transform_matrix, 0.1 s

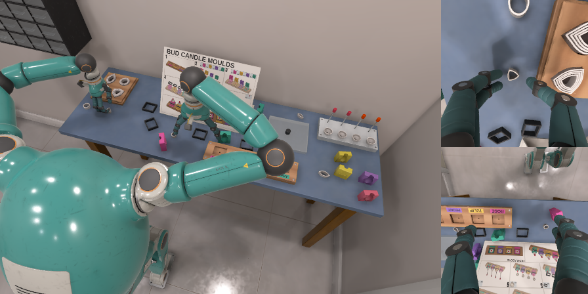R 332 -280 211, 0 0 -100, 0 100 0, 126, tips 0 -75 146, 12 74 147, -12 74 147. L 518 196 41, 1 1 -100, 100 0 1, 39, tips 0 29 146, 12 -28 147, -12 -28 147. Base. Camera -185 -443 929, 55 8 -83, 19 -98 3
right matrix: -1.000 0.000 0.001 0.332 0.000 1.000 0.000 -0.280 -0.001 0.000 -1.000 0.211; gripper: 0.126; thumb: 0.000 -0.075 0.146; index: 0.012 0.074 0.147; middle: -0.012 0.074 0.147
left matrix: 0.003 1.000 0.006 0.518 1.000 -0.003 0.005 0.196 0.005 0.006 -1.000 0.041; gripper: 0.039; thumb: 0.000 0.029 0.146; index: 0.012 -0.028 0.147; middle: -0.012 -0.028 0.147
base: 0.000 0.000 0.000

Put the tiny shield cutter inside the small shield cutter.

right matrix: -1.000 0.000 0.001 0.332 0.000 1.000 0.000 -0.279 -0.001 0.000 -1.000 0.211
left matrix: 0.003 1.000 0.006 0.517 1.000 -0.003 0.006 0.197 0.006 0.006 -1.000 0.028; gripper: 0.030; thumb: 0.000 0.024 0.146; index: 0.012 -0.024 0.147; middle: -0.012 -0.024 0.147
